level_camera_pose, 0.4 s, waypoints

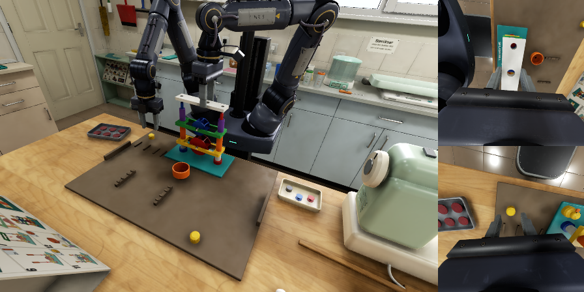R -254 421 741, 0 100 0, 99 0 -17, 42. L -20 245 613, 0 100 -1, -43 0 -90, 40. Base. Camera 491, 4 56 83, 100 -7 0
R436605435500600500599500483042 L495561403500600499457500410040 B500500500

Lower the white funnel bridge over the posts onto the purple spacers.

L495563403500600499457500410030
